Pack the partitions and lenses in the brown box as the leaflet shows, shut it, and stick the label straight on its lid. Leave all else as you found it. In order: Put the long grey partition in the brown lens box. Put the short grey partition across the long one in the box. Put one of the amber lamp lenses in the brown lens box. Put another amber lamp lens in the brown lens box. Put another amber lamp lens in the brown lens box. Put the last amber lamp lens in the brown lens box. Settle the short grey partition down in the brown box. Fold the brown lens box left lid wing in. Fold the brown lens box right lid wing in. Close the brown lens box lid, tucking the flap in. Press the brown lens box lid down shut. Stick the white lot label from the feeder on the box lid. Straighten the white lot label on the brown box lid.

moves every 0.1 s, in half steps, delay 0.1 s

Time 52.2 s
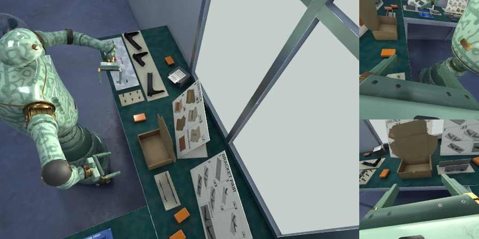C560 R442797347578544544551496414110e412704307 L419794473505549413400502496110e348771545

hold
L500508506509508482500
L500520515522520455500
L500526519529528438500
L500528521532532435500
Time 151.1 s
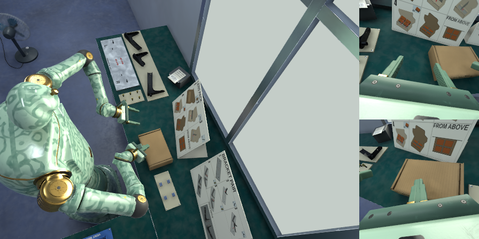C560 R482818381556557560573500432000e478756288 L465813425581557510513500401079e394740473

B507504500
B511506500
B516509500
B520511500
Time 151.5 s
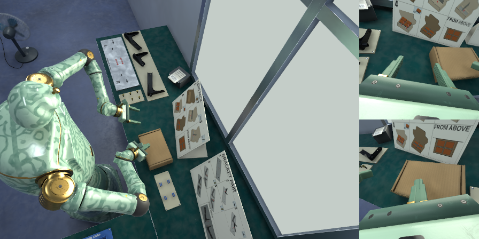C560 R484818383556557560573500432000e480756291 L467813427581557511513500401079e396740475

B523513500
B525515500
B527516499
B528516499
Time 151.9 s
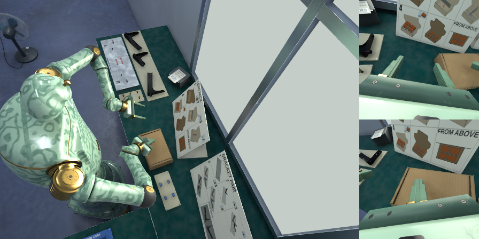C560 R491818392556557560573500432000e487756299 L474813436581557511513500401079e403740484

B528516500
B527515500
B525514500
B522513500
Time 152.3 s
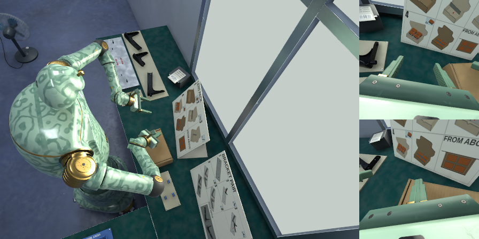C560 R501818404556557560573500432000e497756312 L484813448581557510512500401079e414740497

B519511499
B515509499
B511507500
B506504500
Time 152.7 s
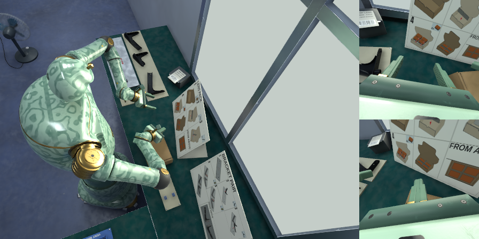C560 R506818410556558560573500432000e501756317 L489814455581558510512500401079e418740503

hold
hold
hold
Le484514502
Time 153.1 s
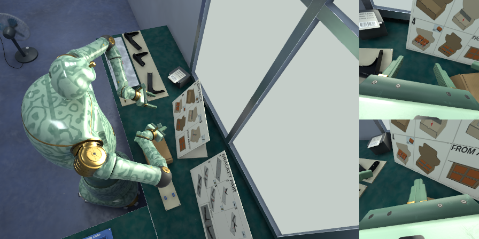C560 R507818412556557560573500432000e502756319 L490813456581557510512500401079e419740504

L500500500e465530504
Le457538503
Le456538500
Le458536497
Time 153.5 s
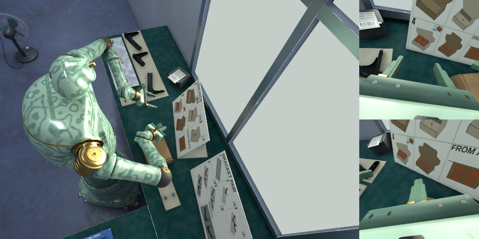C560 R507818412556557560573500432000e502756319 L490813456581558510512500401079e413746505

Le461534494
Le467530494
hold
hold
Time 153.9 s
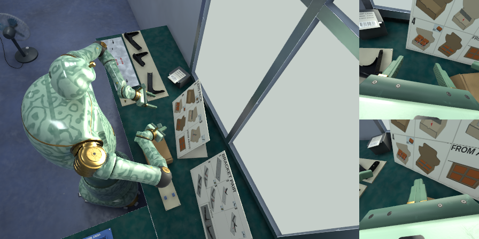C560 R507818412556557560573500432000e502756319 L490813456581558510513500401079e405753503

hold
hold
R516496459500504500500 L515506540530506502491
R534492417500508500500 L531512579561510505482
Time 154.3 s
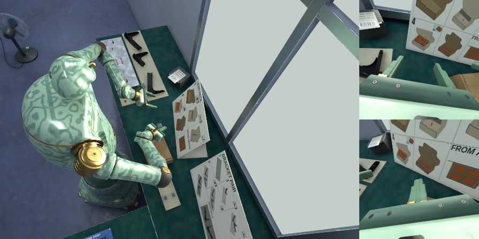C560 R507818411556557560573500431000e502756319 L490814457581557511512503401079e405753503

R542490400500510500500 L538512591575512509500
R542492400500510500500e494464414 L537512590576510512490
R541492402500508500500e489462416 L534512591572508514500
R540490404501508498500e483462418 L531512592571506518490
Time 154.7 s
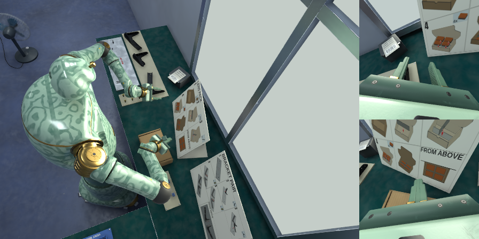C560 R516816389560558555568500426000e502750301 L498817477579550534502555416051e411751503

R541492402501510498500 L533510589571504523500
R541492402500510500500 L532508586571502527491
R541492402500510500500 L528510585568498530500
R538492410500508500500 L527508577562496527500
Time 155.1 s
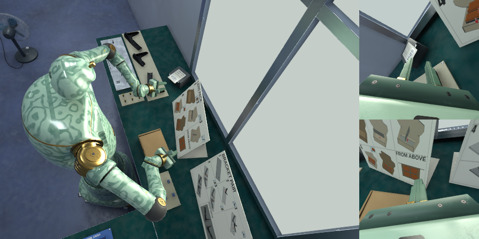C560 R525814368564557551562500422000e497742283 L506819496573539556486589456032e419751499

R522494444500506500500 L515504546540496518500
R508498482 L504500515
hold
hold
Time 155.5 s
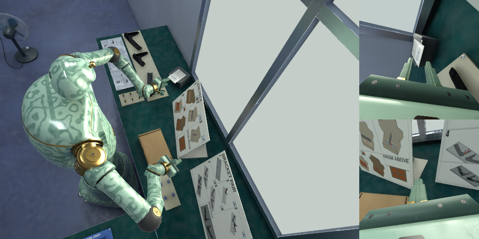C560 R529813358566557549560500420000e492737274 L509820504568532566477595478032e425753495

hold
hold
hold
hold
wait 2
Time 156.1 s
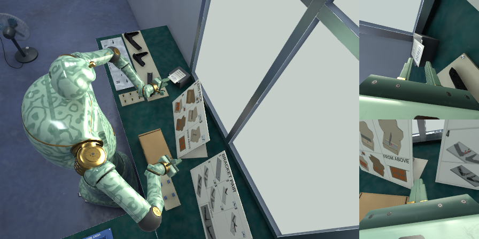C560 R529814358566557549560500420000e492737274 L509820504568532566477595477032e425753495

hold
L499500502
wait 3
L516506518
L533512534
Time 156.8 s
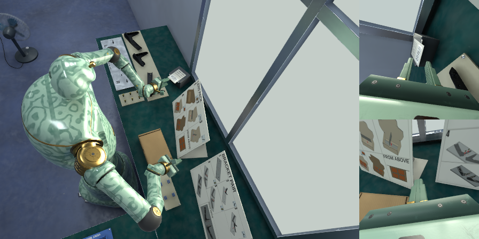C560 R529814358566557549560500420000e492737275 L509820505568532566477595477032e425753495

L533510534
L525508527499500502495
R498498499 L522508520
L518506519
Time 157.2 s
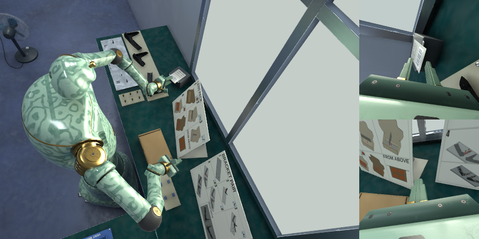C560 R529814358566557549560500420000e492737275 L515823511567533566477595477030e430753492

L511504509
hold
hold
L497498501500500500473
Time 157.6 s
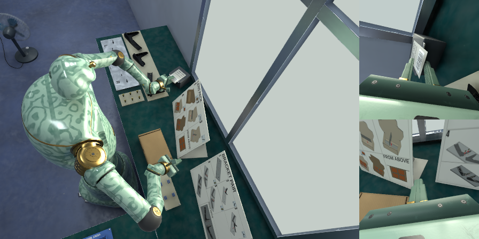C560 R529813358566557549560500420000e492737274 L518824514567533566476594477027e432754490

hold
L500500500
hold
hold
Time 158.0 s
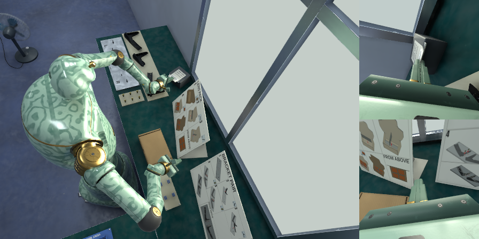C560 R529813358566557549560500420000e492737274 L518824514567532566477595477000e432754490

hold
L488500488
L476492476
L466484468
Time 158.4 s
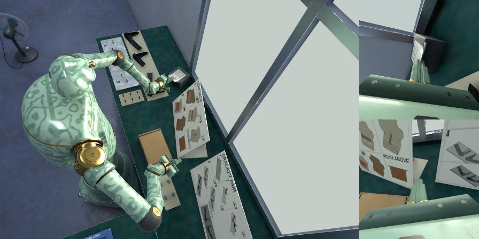C560 R529814358566557549560500420000e492737274 L517824513567532566477595478000e431754491

L464474467e481484524
L465466465
L463460464
L460456463
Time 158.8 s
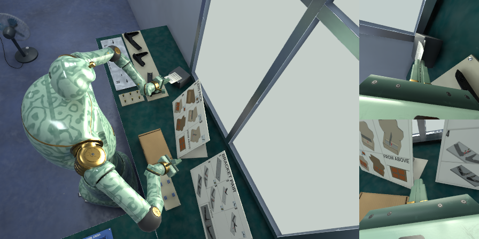C560 R529813358566557549560500420000e492737274 L510818506567533566476594477000e426751496

L462458463
L476474476
hold
hold
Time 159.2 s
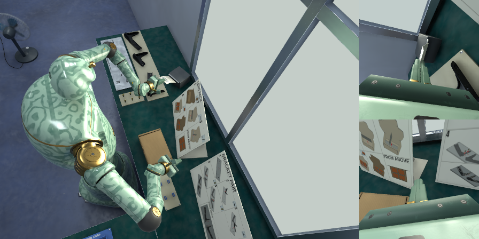C560 R529813358566557549560500420000e492737274 L502811499567533566476594477000e420749500

hold
hold
B493498500
B481493500
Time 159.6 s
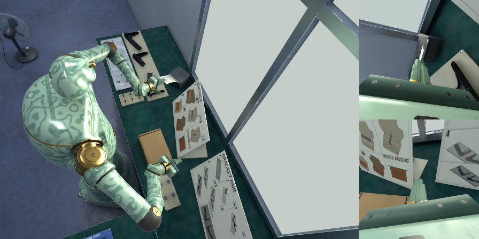C560 R529813358566557549560500420000e492737274 L502811499567533566476594477000e421749500

B469489501
B459486501
B453484501
B452483501
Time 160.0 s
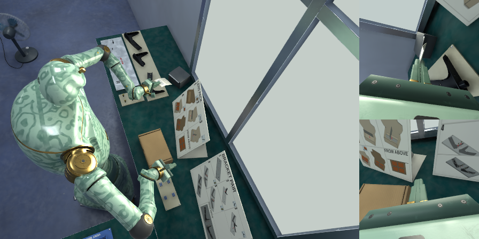C560 R517813348566557549560500420000e478737262 L490811489567533566477594477000e406749488

B456484501
B463487501
B474491500
B487495500
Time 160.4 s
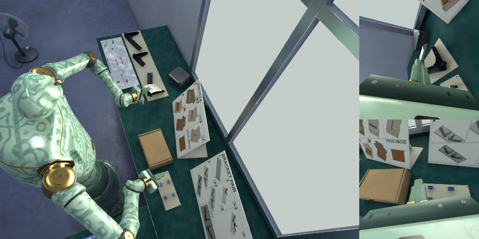C560 R504813337566557549560500420000e468737253 L477810477567533567477595477000e395749478

hold
hold
hold
hold
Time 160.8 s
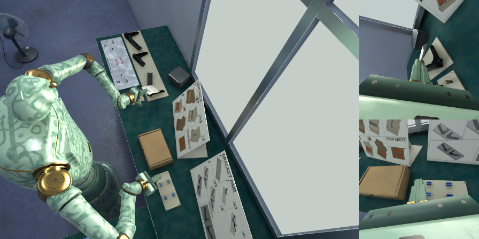C560 R502814335566557549560500420000e465737251 L475811476567533566476594477000e392749476

hold
hold
R503492528497478501500 L505500454501506498500
R504484554497458501500 L510498408502512496500
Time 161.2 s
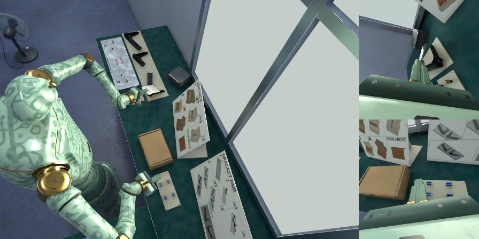C560 R502813335566557549560500420000e465737251 L474811475567533567477594477000e392749476

R506482564497450501500 L512498389503512497500
R505482563496450500500 L514500390503512497500
R505480563496448500500 L512500389502514496500
R504480561497448503500 L511500391502514496500
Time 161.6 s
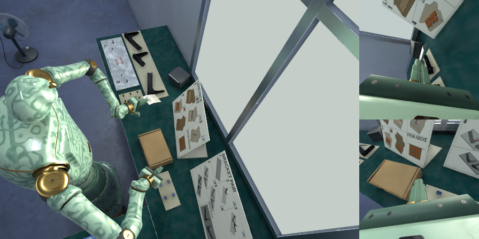C560 R503810348546559566583499444000e470732255 L477810454573530561477595481000e398756469

R504480561497450503500 L511498391502514496500e534530449
R504482559495450502500 L511498391502514495500e535528446
R503482558495450502500 L511500391502512496500
R503482558497450501500 L511500391503512497500
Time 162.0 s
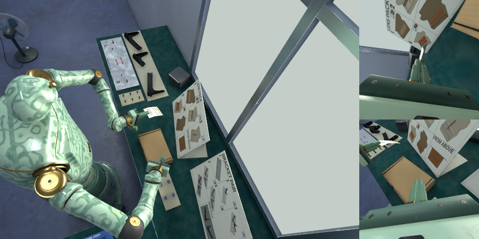C560 R504806361517562577598499480000e477726266 L480810430580527553478596484000e405763458

R503482556497450501500 L511498391503514497500
R501484551495454502500 L511498391502514496500
R501488533497472501500 L511500391502514496500
L511500391502514496500
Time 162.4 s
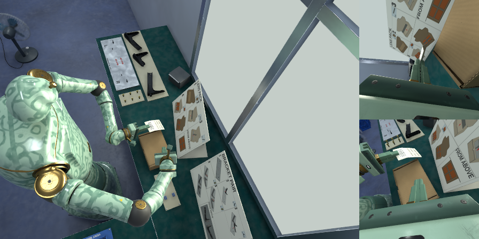C560 R505803373488564576599500516000e482726280 L482810406585524546479597488000e411769444

R496498498500498500500 L510498389502514496500
L509496397502514496500e524502427
L504498436
hold
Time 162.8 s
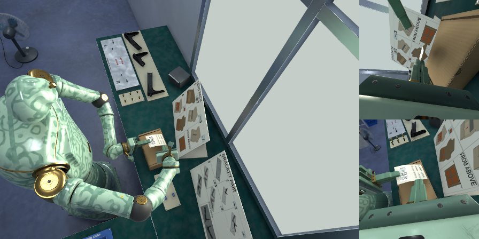C560 R505802374484564575598500521000e483726282 L485810383590521538480598492000e416772427

hold
hold
hold
hold
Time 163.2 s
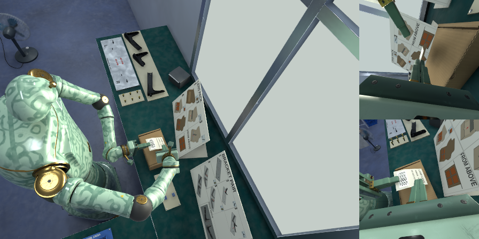C560 R505802374484565575598500521000e483726282 L485810380591521537480598492000e416772425

hold
hold
L496516498
R499502502 L495534496501502498500
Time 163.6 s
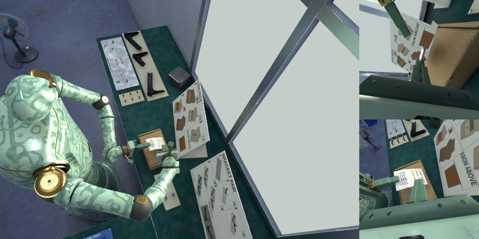C560 R505802374484565575598500521000e483726282 L485811380591521537480598492000e416772425

R497518516 L494540495
R493536530 L493536497
R493546536 L495530498
R493546536 L495526498
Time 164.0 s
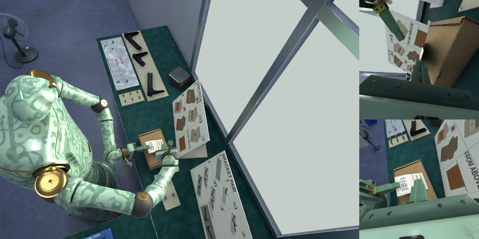C560 R504808379484565575598500521000e483729285 L484819380591520536481598492000e415774422

R493544534 L495524498
R493544534 L496522498
R493542530500502500500 L498512499
R495540522 L497504501
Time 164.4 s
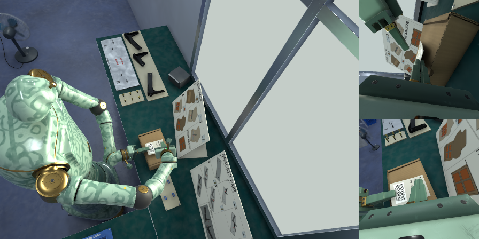C560 R503818386484564575598500521000e482738294 L483824379591520536481598492000e413776419

R497532512
R498528504
R500526500
R500524500
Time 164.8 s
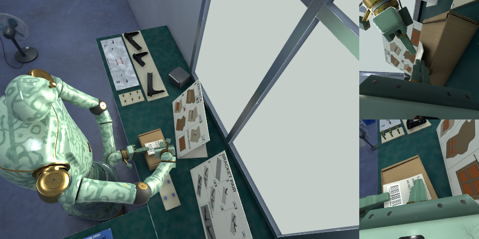C560 R502825389484565575598500521000e480745299 L483824379591521536481598492000e413776419

R498516499
hold
hold
hold
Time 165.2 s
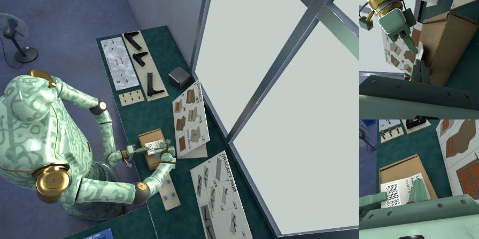C560 R502826389484564576598500520000e479747299 L483824379591520536481598492000e413776419

L500500500500500500514
hold
hold
hold
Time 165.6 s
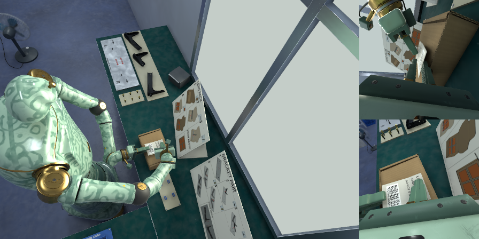C560 R502826389485564576598500520000e479747299 L483824379591520536481598492014e413776419

L496498498
L484498493
L470498489
L465496491
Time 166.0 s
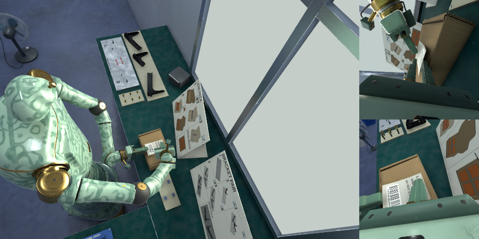C560 R502826389484563576598500520000e479747299 L480824378591521536481598492014e412777419

L466492498499502502500
L470486528498504504500
R495510498 L472478562500508504500e497480586
R482498492 L476474579499510506500
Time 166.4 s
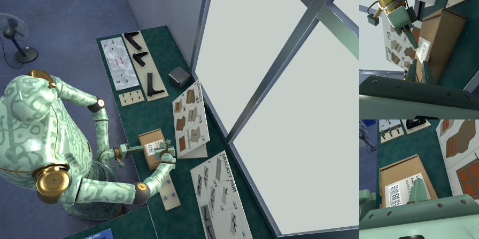C560 R502826389485563576598500520000e479747299 L473821381591523533479597492014e409778425

R467484485 L476472583498510505500
R459482484 L476472583498512505500
R455494482 L474472583499512506500
R468512488 L474472583499510506500
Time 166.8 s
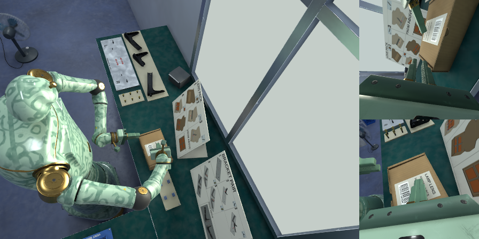C560 R495824386485564575598500520000e481743294 L467815399593528525473596493014e407770447

R485520493 L477474577499508506540
R496514498 L487484549498506504540
R498506499 L496494518500502500540
L499498502501500498513
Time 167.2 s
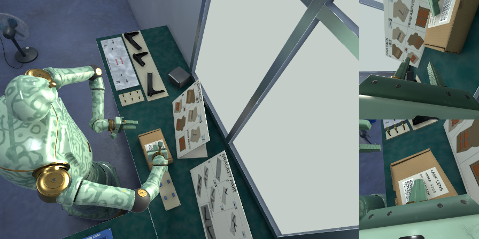C560 R492827385485564575598500520000e480745292 L463811412593531519470595493054e403758463

hold
hold
R498504499500500500540
R499504497500500500540
